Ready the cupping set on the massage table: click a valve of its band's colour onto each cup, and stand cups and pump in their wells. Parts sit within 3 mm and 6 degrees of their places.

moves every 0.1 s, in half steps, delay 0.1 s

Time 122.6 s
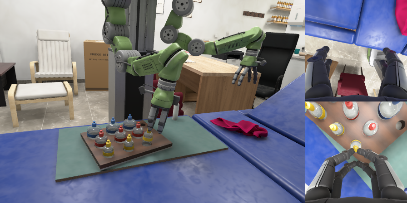C520 R510583410485599497523506597004t519490647i518510646m482507646r482495646e476536474 L637562530500600500416500446126t518574647i518426647m482426647r482574647e565520549

R491506499502500492500
R489508498505500491500
R489508495505500489500
R490506496504500490500
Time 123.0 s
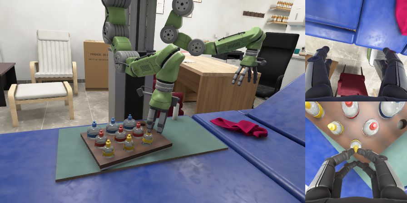C520 R510585410490599499523504597004t519490646i518510646m482507646r482495646e475537474 L637562530500600500416500446126t518574647i518426647m482426647r482574647e565520549

R492506498502500492500
hold
R497500501501500498500
Rt500508497i500489495m500490495r500510495
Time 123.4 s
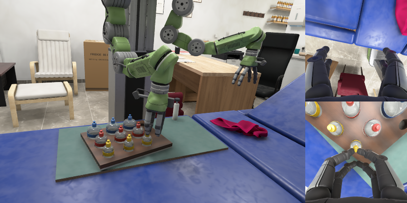C520 R509586409495600501523501597003t519490646i518510646m482507646r482495646e473538474 L637562530500600500416500446126t518574647i518426647m482426647r482574647e565520549

Rt500509496i500487494m500488494r500512494
Rt500506498i500492497m500493497r500507497
Rt500502499i500497499m500497499r500503499
Rt500499500i500501500m500501500r500499500
Rt500499500m500501500r500499500
Rt500498500i500502500m500502500r500498500
R499498502t500498500i500503500m500502500r500498500
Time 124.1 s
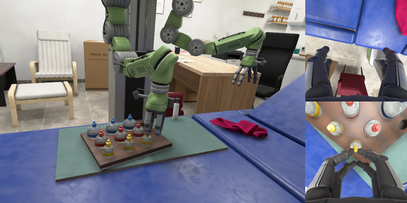C520 R508586409495600501523500597007t519489647i518511646m482508647r482493647e473538474 L637562530500600500416500446126t518574647i518426647m482426647r482574647e565520549

Rt500494500i500506500m500506500r500494500
R497496501t500488500i500511500m500512500r500486500
R497492501t500486500i500514500m500516500r500483500
R500478504499500497500t500491500i500510500
R503462511
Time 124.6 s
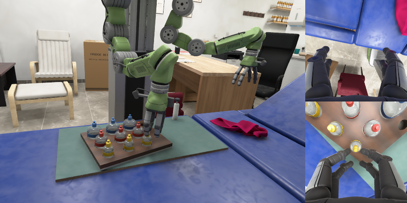C520 R508585409495600501523500597028t519477647i518521646m482519647r482482647e473537474 L637562530500600500416500446126t518574647i518426647m482426647r482574647e565520549

R509446527499500495500
R521436546
R531438568500500496500
R536446583499500497500
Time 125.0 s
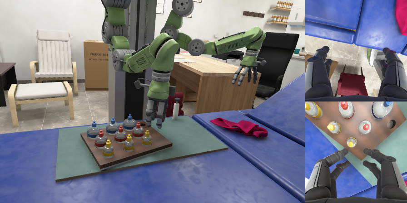C520 R511575414498600500523500597037t519473647i518526646m482526647r482474647e473535477 L637562530500600500416500446126t518574647i518426647m482426647r482574647e565520549

R541458593
R545470598501500498500
R546482601
R546492601
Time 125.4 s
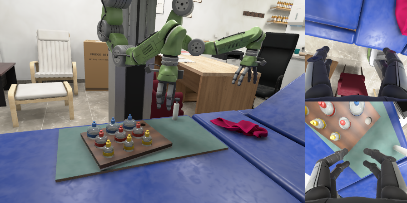C520 R520566432500600499523501597037t519473647i518526646m482526647r482474647e471532486 L637562530500600500416500446126t518574647i518426647m482426647r482574647e565520549

R548498602
R547500604
R547502604
R545506603
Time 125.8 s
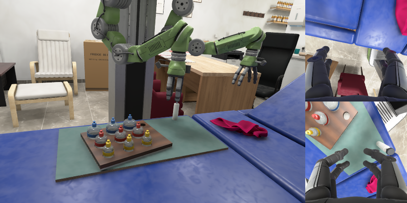C520 R529565453500600499523501597037t519473647i518526646m482526647r482474647e470531493 L637562530500600500416500446126t518574647i518426647m482426647r482574647e565520549

R543514594
R538522584
R528526562
R515528540
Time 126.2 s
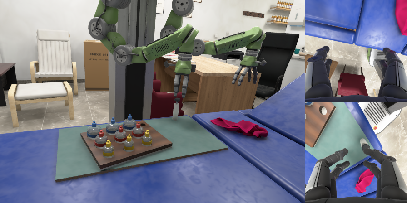C520 R538567470500600499523501597037t519473647i518526646m482526647r482474647e471533497 L637562530500600500416500446126t518574647i518426647m482426647r482574647e565520549

R507520519
hold
hold
hold
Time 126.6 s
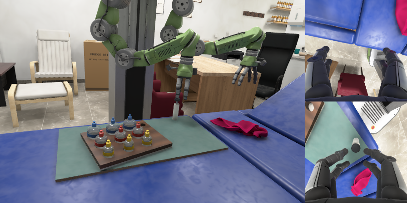C520 R541572477500600499523501597037t519473647i518526646m482526647r482474647e472537497 L637562530500600500416500446126t518574647i518426647m482426647r482574647e565520549

R497512501
R497528501e495512501
R498544499e492514502
R497550501t500503500i500498500m500498500r500502500e489516503 Le500500500
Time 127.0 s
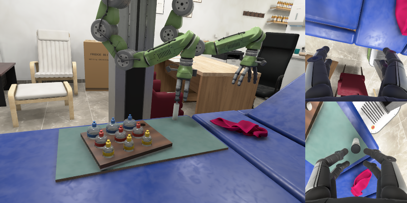C520 R541574477500600500523500597037t519473647i518526646m482526647r482474647e472538498 L637562530500600500416500446126t518574647i518426647m482426647r482574647e565520549

R497546501t500503499i500496499m500495499r500504499
R497534501t500509497i500488497m500487496r500513496
R497518501t500502500i500499500m500498500r500502500
R497506501t500498501i500502501m500503501r500497501
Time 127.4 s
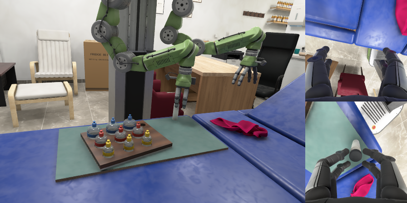C520 R541583477500600500523500597028t519478646i518522645m482521645r482479645e470541498 L637562530500600500416500446126t518574647i518426647m482426647r482574647e565520549

Ri500505502
Rt500501501i500500501m500499501r500501501
Rt500505500i500496500m500496500r500504500
hold
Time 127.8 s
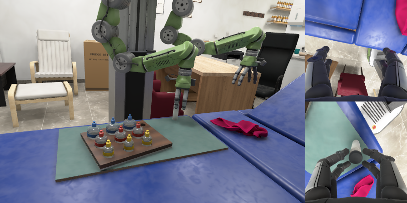C520 R541584477500600500523500597031t519477647i518524646m482523646r482477646e470542498 L637562530500600500416500446126t518574647i518426647m482426647r482574647e565520549

Rt500505500i500495500m500495500r500505500
Rt499500500i500499500m500495500r500504500
Ri500501500r500504500
Rm500495500r500505500
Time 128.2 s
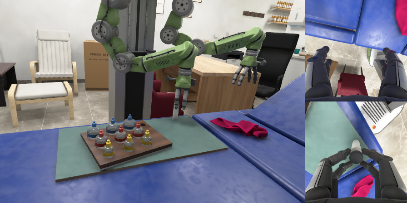C520 R541584477500600500523500597023t519481647i518520647m482517647r482483646e470542498 L637562530500600500416500446126t518574647i518426647m482426647r482574647e565520549

Rm500495500
Rm500495500r500505500
Rm500495500r500505500
Rm500495500r500505500
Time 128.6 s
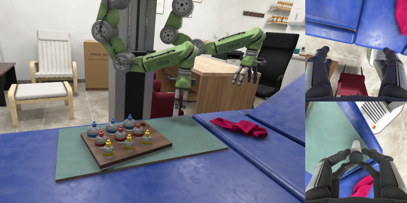C520 R541584477500600500523500597025t518480647i518521647m482511647r482488646e469542498 L637562530500600500416500446126t518574647i518426647m482426647r482574647e565520549

Rm500495500r500505500
Rm500495500r500505500
Rt500505499i500494499m500495498r500505498
Rt500512496i500484495m500486493r500514493
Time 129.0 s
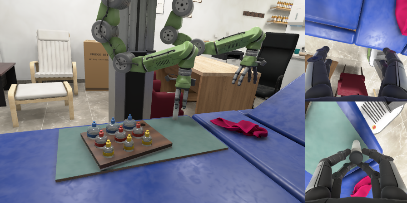C520 R541584477500600500523500597025t518480647i518521647m482507647r482493647e469542498 L637562530500600500416500446126t518574647i518426647m482426647r482574647e565520549

Rt500501500i500499500m500498499r500502499
Rt500506498i500491497m500489496r500511496
Rt500512495i500482493m500481490r500519490
R497496501t500517492i500476489m500475485r500525485
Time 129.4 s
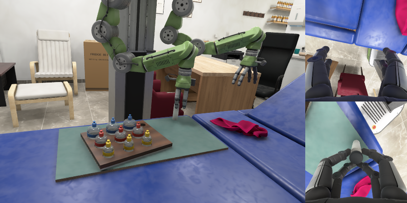C520 R541584477500600500523500597022t518482647i518520646m482506647r482494647e469542498 L637562530500600500416500446126t518574647i518426647m482426647r482574647e565520549

R497482501r500524486
R493466496i500476490m500475486r500525486
R474460482
R451462465e473472502 Le500502500
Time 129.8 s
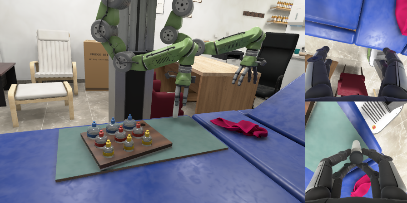C520 R540580477500600500523500597020t518483646i518519646m482505646r482495646e470540498 L637562530500600500416500446126t518574647i518426647m482426647r482574647e565520549

R434470450498500503500
R427478443496500507500
R424488444495500509500
R423492441495500509500
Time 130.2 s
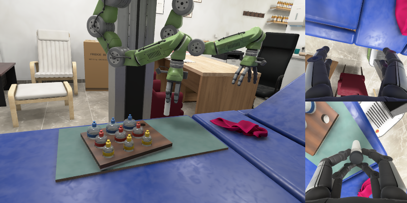C520 R527574466498600498523502597020t518483646i518519646m482505646r482495646e463535499 L637562530500600500416500446126t518574647i518426647m482426647r482574647e565520549

R423496441493500507500
R423498441493500507500
R427502446493500507500
R437508454493500507500
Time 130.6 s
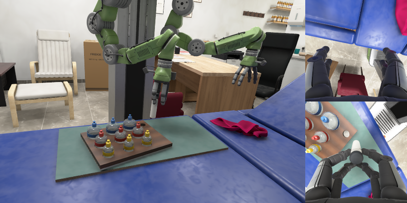C520 R512574454494600495523507597020t518483646i518519646m482505646r482495646e457533502 L637562530500600500416500446126t518574647i518426647m482426647r482574647e565520549

R456520468493500507500
R475526483495500509500
R490518494
hold
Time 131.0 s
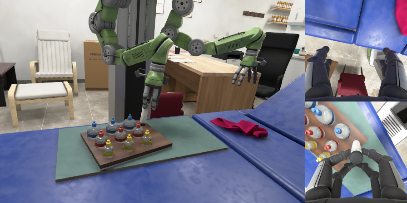C520 R504577448489599492523511597020t518483646i518519646m482505646r482495646e455534503 L637562530500600500416500446126t518574647i518426647m482426647r482574647e565520549

hold
hold
R500502500
R498506499
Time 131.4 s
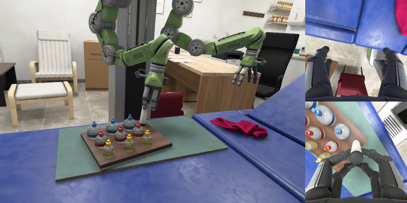C520 R504578448488599491522512597020t518483646i518519646m482505646r482495646e455535503 L637562530500600500416500446126t518574647i518426647m482426647r482574647e565520549

R498510499
R497510501498502499500
R501506503
R501504505501500498500
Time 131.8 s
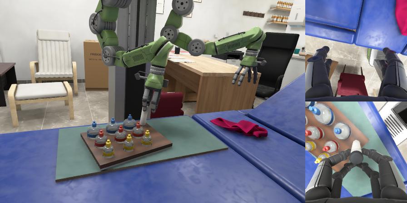C520 R504580448488599491523512597020t518483646i518519646m482505646r482495646e455536503 L637562530500600500416500446126t518574647i518426647m482426647r482574647e565520549

R499504502502500497500
R495506497505500496500
R491506495507500493500
R490504494508500491500
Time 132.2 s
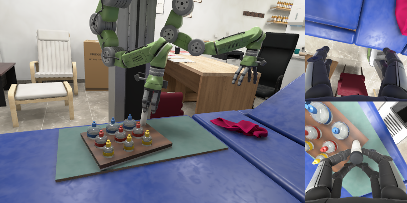C520 R504581448490599492523510597020t518483646i518519646m482505646r482495646e455536503 L637562530500600500416500446126t518574647i518426647m482426647r482574647e565520549

R490504494506500490500
R490506494506500490500
R490508494507500493500
R493504496506500494500
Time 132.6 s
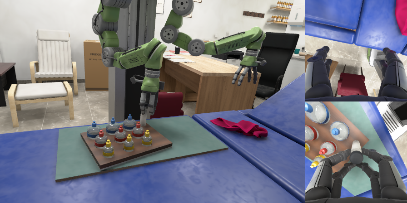C520 R502583447497600498524502597020t518483646i518519646m482505646r482495646e455537504 L637562530500600500416500446126t518574647i518426647m482426647r482574647e565520549

hold
R497500501
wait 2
Rt500508497i500487496m500487494r500513494
R499498502t500501500i500499500m500499500r500501500
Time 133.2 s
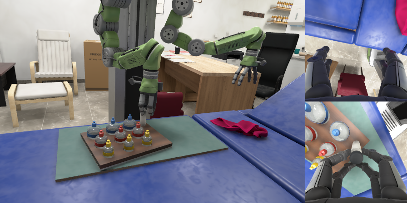C520 R502583446499600500524500597021t518483646i518519646m482505647r482494646e455537504 L637562530500600500416500446126t518574647i518426647m482426647r482574647e565520549

Rt500499500i500501500m500501500r500499500
Rt500499500i500502500m500501500r500499500
R497498501t500498499m500502499r500498499
Rt500498499i500502499m500502499r500498499
R497496501t500491500i500508500m500512500r500488500
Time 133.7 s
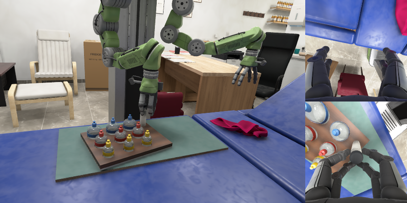C520 R502583446499600500524500597025t518480646i518521646m482508647r482492646e455537504 L637562530500600500416500446126t518574647i518426647m482426647r482574647e565520549

R499492502i500509500m500518500r500483500
R499476502t500494501i500506501r500485500
R497458501499500497500t500500501i500501501
R499436502i500498500r500496500
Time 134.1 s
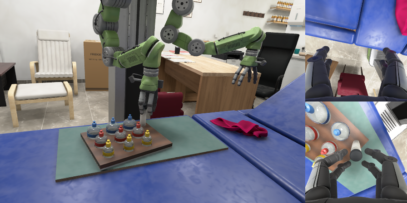C520 R502580446499600500524500597041t518472646i518529646m482523647r482477646e455536504 L637562530500600500416500446126t518574647i518426647m482426647r482574647e565520549

R505422510t501498500i500501500m500506500r500494500
R529430534t501491500i500507500m500510500r500489500
R553450558t500486500i500513500m500515500r500485500
R569476575t500487500i500513500m500514500r500486500
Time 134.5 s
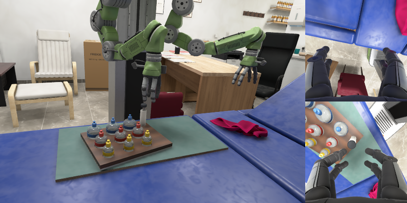C520 R506566451500600500524500597048t519468647i518532647m482531647r482468646e455530503 L637562530500600500416500446126t518574647i518426647m482426647r482574647e565520549

R573492580m500509500r500491500
R568502577
R561506568
R548510553
